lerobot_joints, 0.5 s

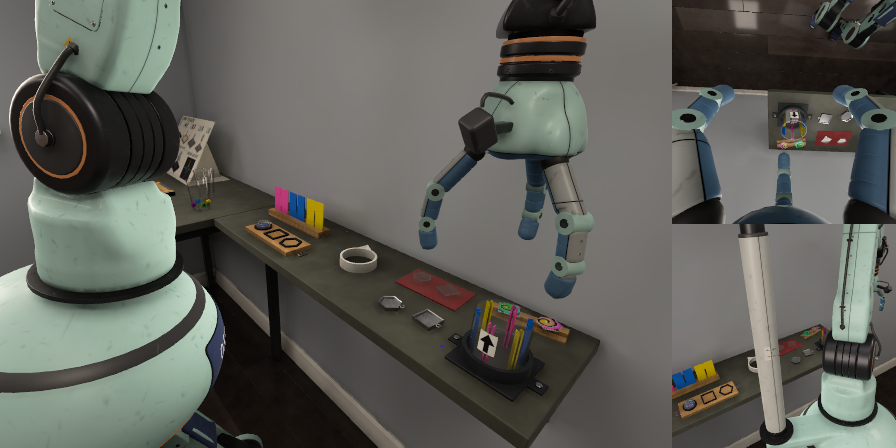R joints 32 9 112 5 51 -120, 349 -218 268, 0 0 -100, 8 100 0, 120, tips 0 -69 147, 59 34 147, -59 34 147. Torso joints 273. Base. Camera 98 -463 410, 29 88 -36, 95 -31 1
{"j1.pos": 31.9, "j2.pos": 9.3, "j3.pos": 112.5, "j4.pos": 5.3, "j5.pos": 51.5, "j6.pos": -120.1, "grip.pos": 85, "thumb_x.pos": 0.0, "thumb_y.pos": -68.5, "thumb_z.pos": 146.8, "index_x.pos": 58.7, "index_y.pos": 34.0, "index_z.pos": 147.0, "middle_x.pos": -58.7, "middle_y.pos": 34.0, "middle_z.pos": 147.0, "t1.pos": 272.5, "forward.pos": 0.0, "left.pos": 0.0, "turn_left.pos": 0.0}

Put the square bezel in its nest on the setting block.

{"j1.pos": 22.3, "j2.pos": 12.5, "j3.pos": 116.1, "j4.pos": 4.0, "j5.pos": 43.6, "j6.pos": -95.3, "grip.pos": 60, "thumb_x.pos": 0.0, "thumb_y.pos": -55.4, "thumb_z.pos": 146.8, "index_x.pos": 40.3, "index_y.pos": 23.8, "index_z.pos": 146.9, "middle_x.pos": -40.3, "middle_y.pos": 23.8, "middle_z.pos": 146.9, "t1.pos": 272.5, "forward.pos": -0.3, "left.pos": 0.0, "turn_left.pos": 0.0}
